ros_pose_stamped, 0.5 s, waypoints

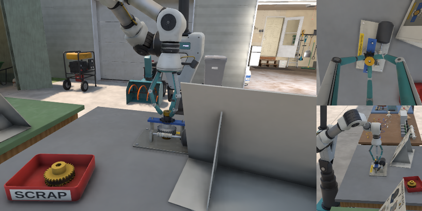R 450 71 106, 0 0 -100, 98 -20 0, 33, tips 0 -23 199, 21 10 199, -18 12 198. Base. Camera 1068 274 340, -89 -34 -31, -37 93 3
pose: {position: {x: 0.4500, y: 0.0712, z: 0.1063}, orientation: {x: 0.776, y: 0.631, z: -0.001, w: 0.000}}
gripper: {position: 0.0329}
thumb: {thumb_x: 0.0000, thumb_y: -0.0231, thumb_z: 0.1987}
index: {index_x: 0.0213, index_y: 0.0103, index_z: 0.1990}
middle: {middle_x: -0.0180, middle_y: 0.0123, middle_z: 0.1983}
base: {forward: 0.0000, left: 0.0000, turn_left: 0.000}

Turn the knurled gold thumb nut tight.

pose: {position: {x: 0.4423, y: 0.0659, z: 0.1703}, orientation: {x: 0.776, y: 0.631, z: -0.001, w: 0.000}}
gripper: {position: 0.0488}
thumb: {thumb_x: 0.0000, thumb_y: -0.0309, thumb_z: 0.1998}
index: {index_x: 0.0273, index_y: 0.0153, index_z: 0.2000}
middle: {middle_x: -0.0260, middle_y: 0.0153, middle_z: 0.1993}
